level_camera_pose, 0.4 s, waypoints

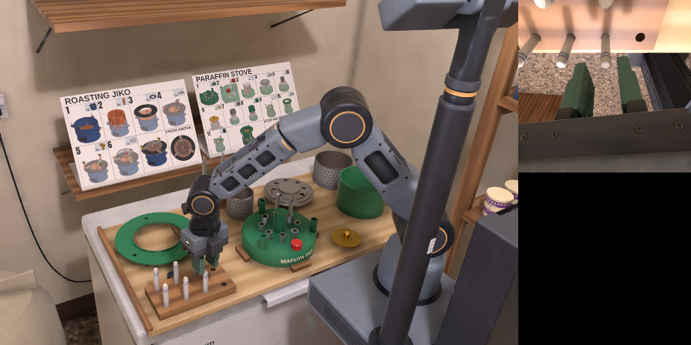R -85 794 900, 0 100 0, 76 0 66, 28. Base. Camera 925, 3 52 86, 100 -5 0
R479699475500600500576500566028 B500500500

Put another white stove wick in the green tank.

R479710475500600500576500565028
